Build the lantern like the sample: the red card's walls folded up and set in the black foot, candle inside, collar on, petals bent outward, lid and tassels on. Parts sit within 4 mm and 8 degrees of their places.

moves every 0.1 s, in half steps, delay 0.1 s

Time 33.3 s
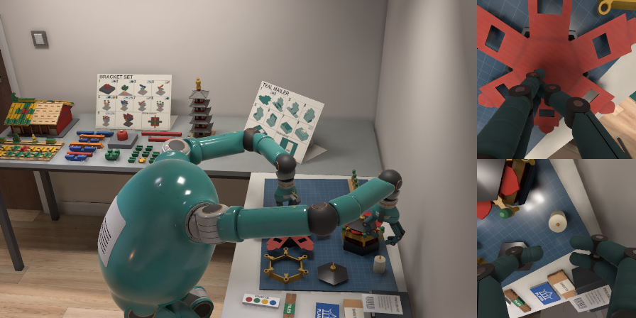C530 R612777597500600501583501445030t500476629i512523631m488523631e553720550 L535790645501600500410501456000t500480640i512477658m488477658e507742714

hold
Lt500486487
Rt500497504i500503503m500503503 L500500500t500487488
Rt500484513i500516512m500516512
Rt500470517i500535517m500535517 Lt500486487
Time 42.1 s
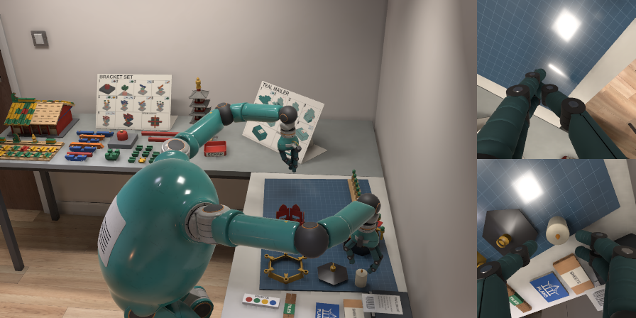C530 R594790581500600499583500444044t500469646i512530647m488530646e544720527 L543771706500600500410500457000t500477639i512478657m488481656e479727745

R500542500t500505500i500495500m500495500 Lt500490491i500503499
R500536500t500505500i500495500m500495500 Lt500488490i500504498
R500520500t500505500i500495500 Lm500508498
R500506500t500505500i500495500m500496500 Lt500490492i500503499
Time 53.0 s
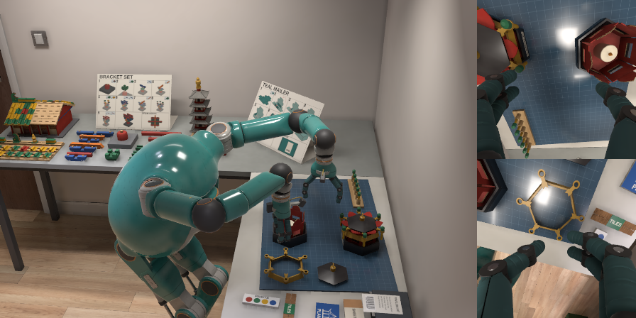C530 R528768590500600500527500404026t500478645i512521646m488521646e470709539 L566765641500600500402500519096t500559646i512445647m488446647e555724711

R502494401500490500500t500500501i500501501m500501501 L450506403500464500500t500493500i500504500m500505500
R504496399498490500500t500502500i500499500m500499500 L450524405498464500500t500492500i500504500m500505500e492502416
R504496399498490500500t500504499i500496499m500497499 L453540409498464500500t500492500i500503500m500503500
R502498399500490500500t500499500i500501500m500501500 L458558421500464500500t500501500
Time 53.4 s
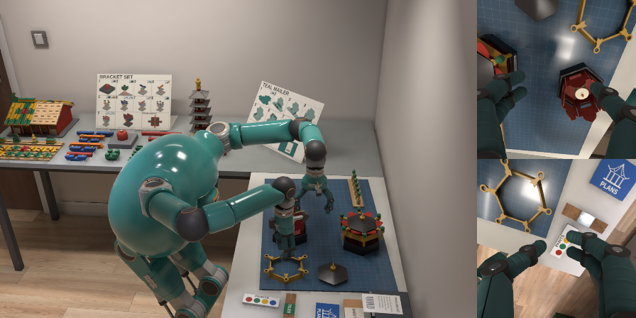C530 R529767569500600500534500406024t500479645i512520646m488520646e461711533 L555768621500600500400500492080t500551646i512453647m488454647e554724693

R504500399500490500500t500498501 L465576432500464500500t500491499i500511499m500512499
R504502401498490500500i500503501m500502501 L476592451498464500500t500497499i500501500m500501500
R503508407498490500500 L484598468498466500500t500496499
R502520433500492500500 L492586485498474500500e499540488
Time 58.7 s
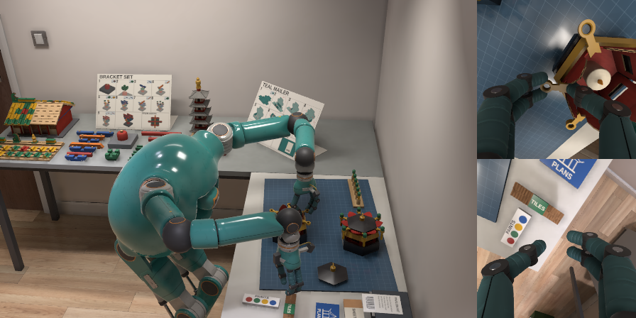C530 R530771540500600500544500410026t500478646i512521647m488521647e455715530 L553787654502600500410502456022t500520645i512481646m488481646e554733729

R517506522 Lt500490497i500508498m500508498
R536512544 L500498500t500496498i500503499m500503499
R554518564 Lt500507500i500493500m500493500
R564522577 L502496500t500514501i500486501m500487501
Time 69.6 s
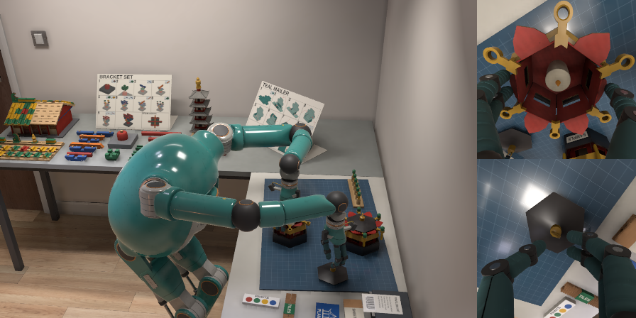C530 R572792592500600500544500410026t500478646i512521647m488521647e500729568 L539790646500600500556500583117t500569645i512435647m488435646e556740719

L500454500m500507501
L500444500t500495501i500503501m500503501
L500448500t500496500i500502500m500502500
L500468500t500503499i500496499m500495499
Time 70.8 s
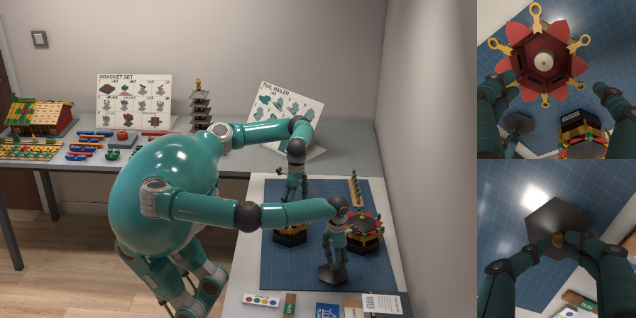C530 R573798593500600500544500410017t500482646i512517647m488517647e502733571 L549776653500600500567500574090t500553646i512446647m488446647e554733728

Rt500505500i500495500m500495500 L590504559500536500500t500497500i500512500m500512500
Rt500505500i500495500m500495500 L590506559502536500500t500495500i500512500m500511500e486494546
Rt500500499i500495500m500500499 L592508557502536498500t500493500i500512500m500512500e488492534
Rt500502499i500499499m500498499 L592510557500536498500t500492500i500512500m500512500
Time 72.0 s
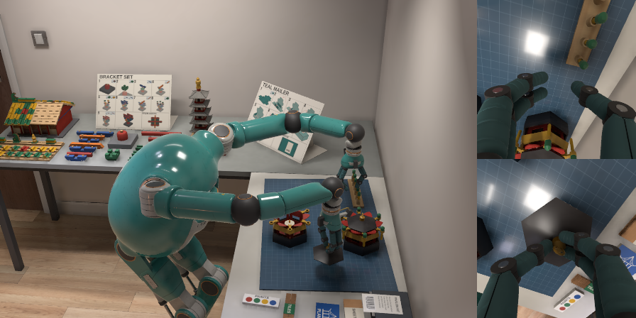C530 R567781604500600500544500410008t500487646i512511647m488514647e500721569 L607784689499600500600501505025t500524646i512482647m488482647e552736737

R450458587e496462513 L537532522500518498500t500496500i500501500m500501500
R448466589e500466520 L515522508t500497500m500501500
R446472589e503472524 Lt500494498i500503499m500503499
R447478591 Lt500499500i500499500m500499500
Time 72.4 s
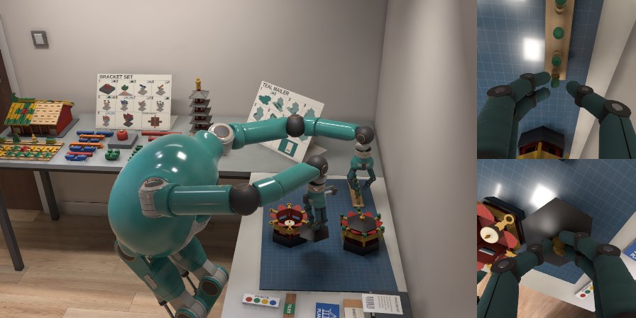C530 R556773622500600499544500410008t500487646i512511647m488514647e499713573 L614789693500600500600500494019t500521645i512484646m488484646e552738735

R447482591 Lt500497499i500502499m500502499
R447490591 L500502500t500499501i500498501m500498501
R450498587 Lt500499500i500501500m500501500
R463516563502500500500 Lt500496499i500503499m500503499
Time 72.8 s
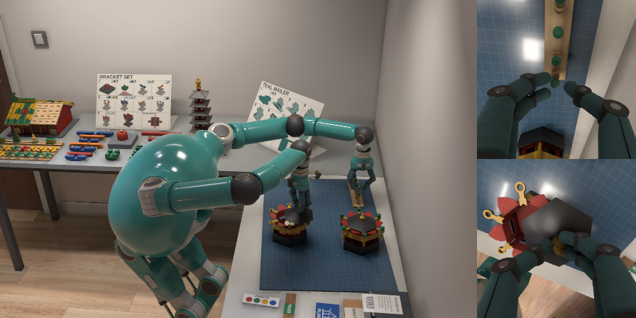C530 R544770641500600499544500410008t500487646i512511647m488514647e501710581 L614789693500600500600500494016t500518645i512485646m488485646e552738735

R478528535 Lt500500501i500499500m500499500
R492522513
Lt500502501m500497501
hold
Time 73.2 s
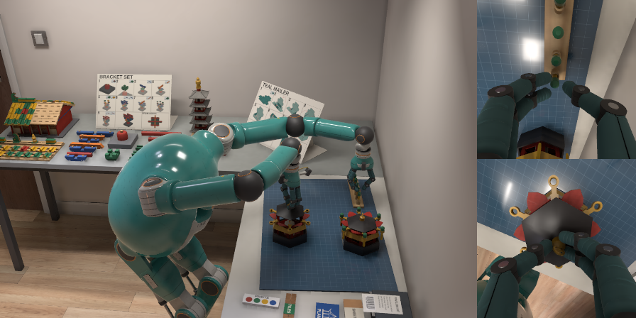C530 R540774648500600500544500410008t500487646i512511647m488514647e502712583 L614789693500600500600500494015t500517646i512485646m488485646e552738735

hold
hold
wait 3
R500514500496498500500
R498526502494496501500
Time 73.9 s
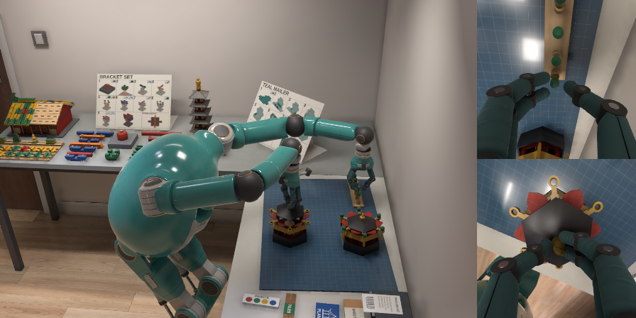C530 R540775648500600499544499410008t500487646i512511647m488514647e503712583 L614789693500600500600500494017t500518646i512484646m488484647e552738735

R499530504
R498524502
R500514500
R500504500
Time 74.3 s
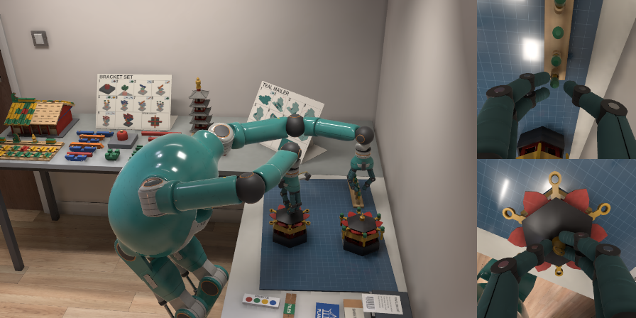C530 R540780648500600498546498411008t500487646i512511647m488514647e504715584 L614789693500600500600500494017t500518646i512484646m488484647e552738735

hold
hold
Rt500503499i500498499m500497499 L499510494500504500500t500495500i500504500m500505500
R500498500t500501500i500499500m500499500 L499520488500506500500
Rt500498500i500502500m500502500 L499526490t500495500m500505500
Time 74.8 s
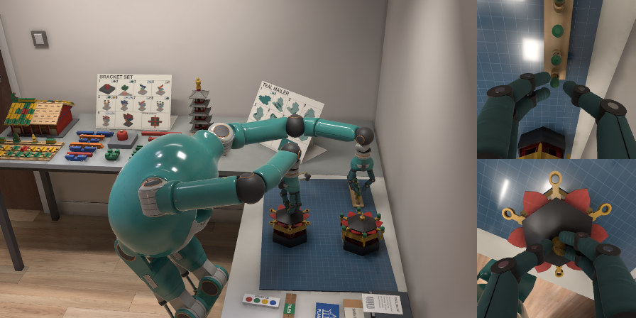C530 R540780649500600498546498411009t500486646i512512647m488514647e504715584 L614791692500600500600500491011t500515646i512486646m488487647e552739735

R500494500t500497500i500503500m500503500 L500522496t500495500i500504500m500505500
R500472500t500496500i500504500m500504500 L498514500t500495500i500504500m500505500
R497446494t500496500i500505500m500504500e490466499 Lt500497500i500504500m500505500
R480442466m500502500e478460466 Lt500500499i500499500m500506500e500494502
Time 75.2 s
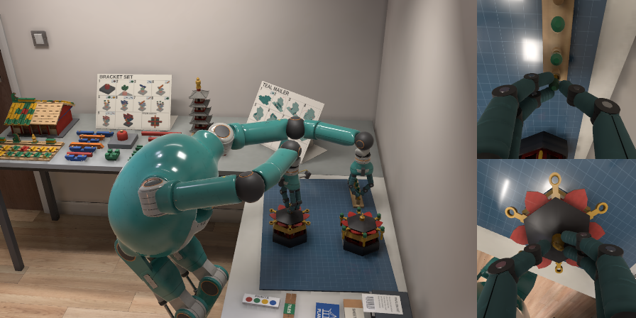C530 R540774648500600498546498411017t500482646i512515647m488518647e502711584 L614794692500600500600500491004t500511646i512489647m488491647e552740735

R460454434e465466430 L500496500t500496498i500502499m500502499
R447468412 L502470500t500492497i500504498m500502498
R442482406502500500500 L498448498i500506498
R440490405 L483426490t500494498
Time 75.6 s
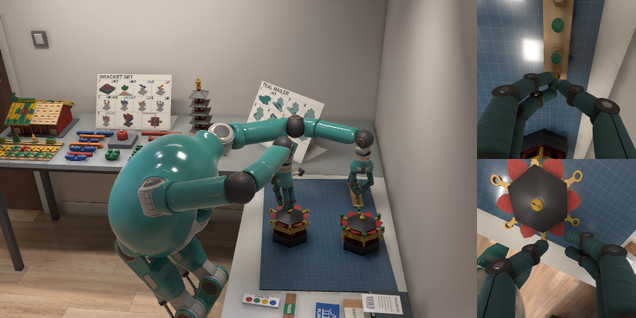C530 R529766632501600499546498411020t500481646i512518647m488518647e493706566 L614789692500600500600500491002t500509645i512488647m488493646e552737735

R440494405 L465420478t500496499
R440494405e429500414 L441430465
R440498403e419500417 L424446455m500501500
R442500402500500502500e412502422 L415458448t500496498
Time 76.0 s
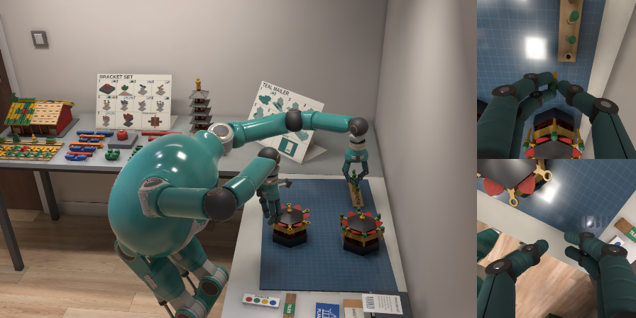C530 R517765611501600499546499411020t500481646i512518647m488518647e478706546 L602774685501600500600499491002t500510646i512488647m488493646e551732738

R442502402e406510427 L413464448t500495497i500507497
R442506404e399510434 L411470446t500494497m500502499
R443514410 L411472446i500508497m500503499e501484494
R457524433 L411472446e501470492
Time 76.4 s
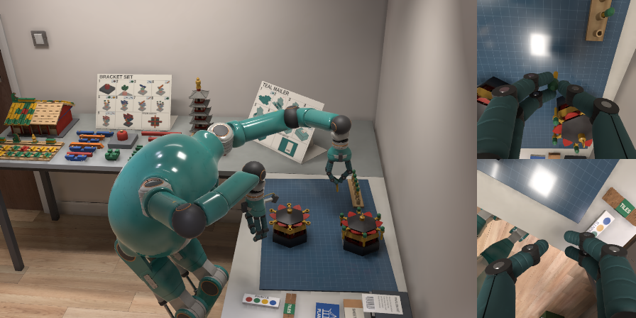C530 R504766591500600500546500411020t500481646i512518647m488518647e456708532 L583767674501600500600499491002t500509645i512488647m488493646e550729739

R475530459 L411476446e502472486
R490520483500500500500 L411480446m500502499e507484477
R498508496e494504497 L411482444e507478471
L411482444498500502500t500495498i500507497m500501499e506468463
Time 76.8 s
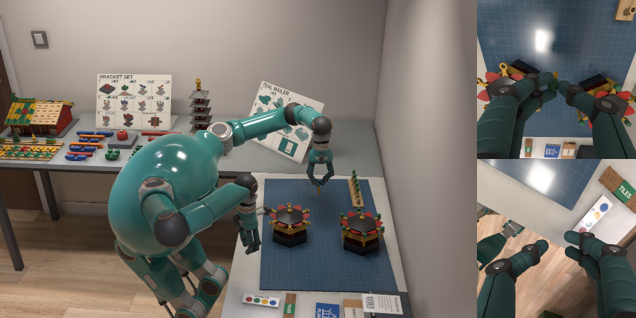C530 R501771585500600500546500411020t500481646i512518647m488518647e450710529 L564762663501600500600499491001t500509645i512488647m488493646e551723734

L409484445t500496499e507476461
L409488445i500506498e510486450
L409492445m500501500e511490440
L409496445e510492432
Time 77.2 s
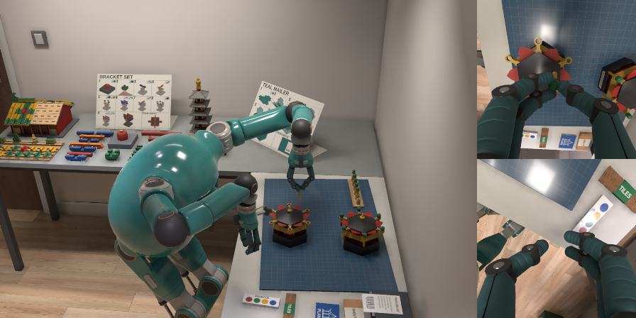C530 R501771585500600500546500411020t500481646i512518647m488518647e450710529 L544760651501600500600500491002t500510646i512488647m488493646e553719724

L407500445t500496498m500500501e508492431
L411518446e505498427
L419530451e501500427
L447540466
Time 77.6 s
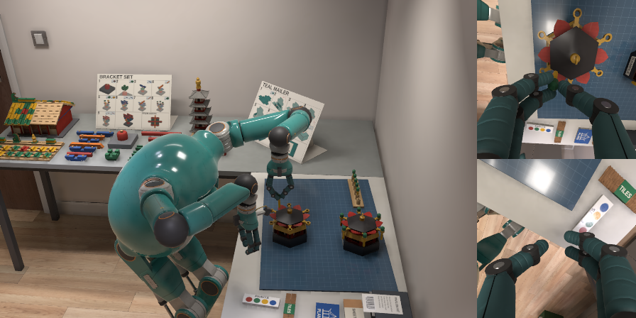C530 R501771585500600500546500411020t500481646i512518647m488518647e450710529 L525762640501600500600499491002t500510645i512488647m488493647e554718708

L476544485
L494532497
hold
hold
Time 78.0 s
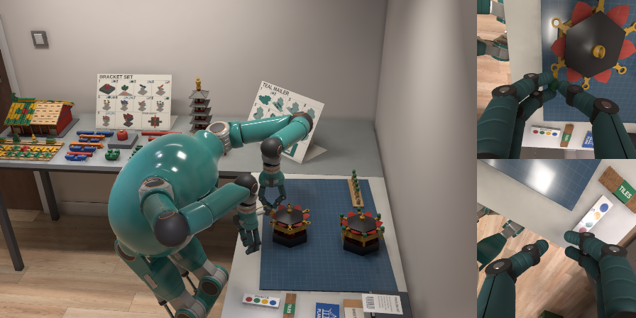C530 R501771585500600500546500411020t500481646i512518647m488518647e450710529 L522769638500600500600500491002t500510645i512488647m488493647e555721705

hold
L500514500
L500526498
L500528498
L500526500
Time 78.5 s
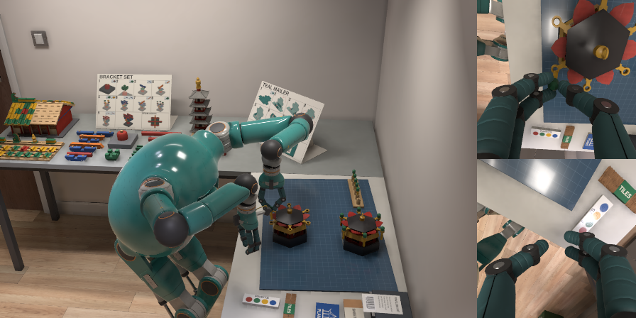C530 R501771585500600500546500411020t500481646i512518647m488518647e450710529 L522772638500600500600500491002t500510645i512488647m488493647e555723705

L498532500
L500538500
L500542500
L500540500
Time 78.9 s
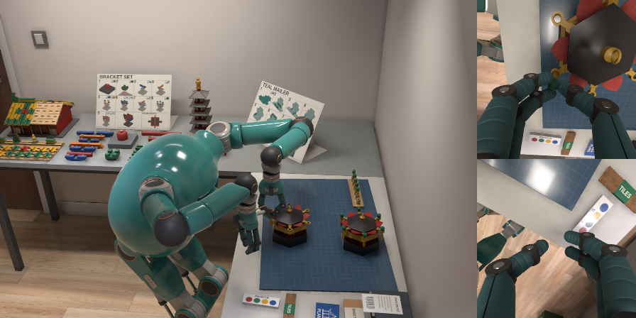C530 R501771585500600500546500411020t500481646i512518647m488518647e450710529 L522779638500600500600500491002t500510645i512488647m488493647e556728705

L500524500
hold
hold
Lt500497499i500505498m500501499
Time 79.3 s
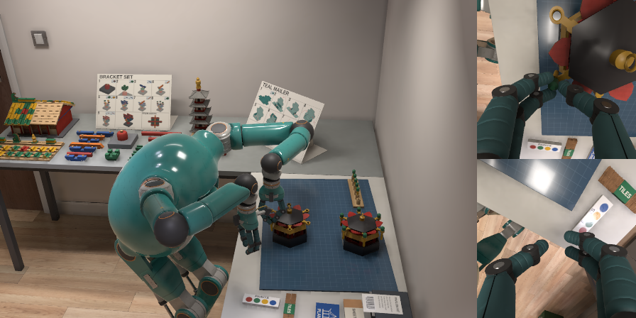C530 R501771585500600500546500411020t500481646i512518647m488518647e450710529 L522783638500600500600500491002t500510645i512488647m488493647e556730705

Lt500499500i500502500m500500499
Lt500501500i500499500m500499500
L500494500t500502500i500498500m500497501
L502474500t500503500i500497500m500496501
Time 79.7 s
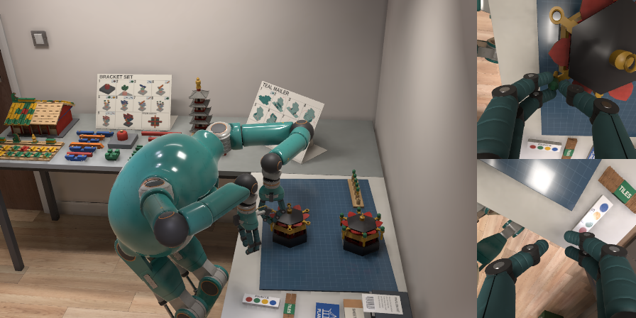C530 R501771585500600500546500411020t500481646i512518647m488518647e450710529 L522783638500600500600500491004t500511646i512487647m488492646e556730705

L506450503t500505500i500496500m500494501
L527436519t500506500i500494500m500490500
L551438536i500495499m500490499e497462557
L571454550i500496499m500491499
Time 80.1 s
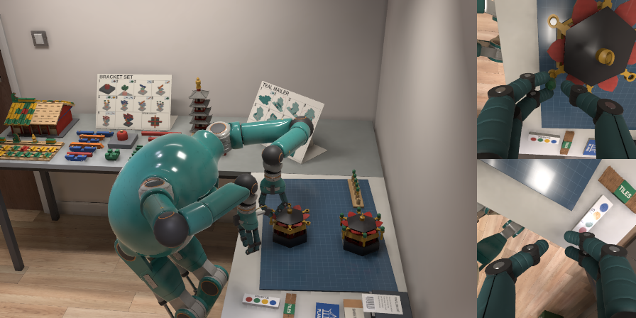C530 R501771585500600500546500411020t500481646i512518647m488518647e450710529 L526773640500600500600500491015t500516646i512481647m488486647e555723711

L582474558i500500499m500497500
L588490562i500503500m500501500
L588500562m500503500
L588504560
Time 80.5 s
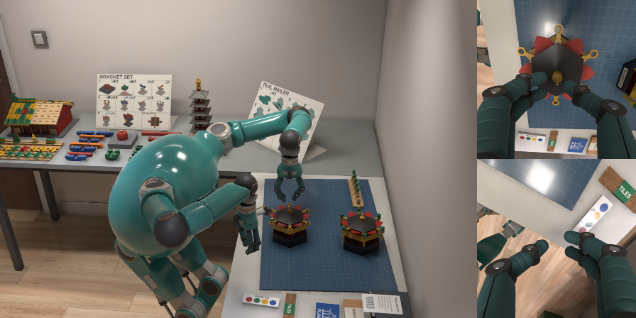C530 R501771585500600500546500411020t500481646i512518647m488518647e450710529 L543768652500600500600500491019t500518646i512481646m488481646e553723728

L588508560
L588512560i500501500e482500553
L586514560
L586516560
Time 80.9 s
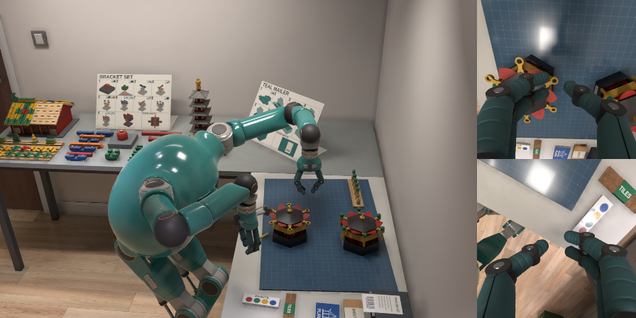C530 R501771585500600500546500411020t500481646i512518647m488518647e450710529 L562770665499600500600500491017t500518646i512483646m488483646e549724740

L588518562
L588520560
L586522560
L586522558
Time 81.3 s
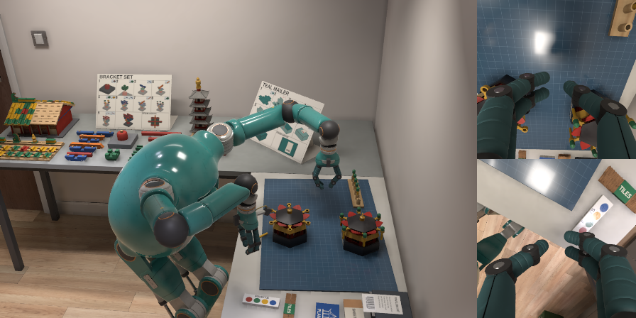C530 R501771585500600500546500411020t500481646i512518647m488518647e450710529 L581774678499600499600501491017t500518646i512483646m488483646e547726745

L586524558
L584528558e504504498
L584530558502500498500
L583530556
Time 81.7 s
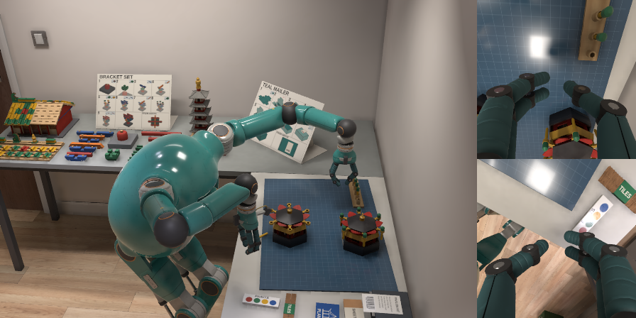C530 R501771585500600500546500411020t500481646i512518647m488518647e450710529 L600779690499600499600501491017t500518646i512483646m488483646e548728744

L577536553
L557538539
L533536522
L513524508
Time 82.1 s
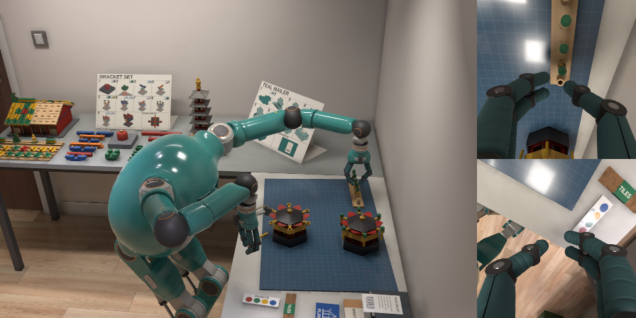C530 R501771585500600500546500411020t500481646i512518647m488518647e450710529 L614787700499600499600500491017t500518646i512483646m488483646e550733740

hold
L500500500
hold
R500500500500506500500t500497500i500503500m500503500
